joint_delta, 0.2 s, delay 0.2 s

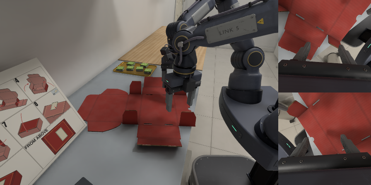R joints -4 27 22 103 -14 53 -24, 427 -31 100, 1 33 -94, 84 -52 -17, 84. L joints -13 23 9 100 -24 67 -33, 432 117 109, 0 -1 -100, -92 -40 1, 74. Torso joints 442. Base. Camera 550 616 468, 4 -85 -53, -100 -3 -2

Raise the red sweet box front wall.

R521566594506509468286500 L516472544568484480324500 B500500500
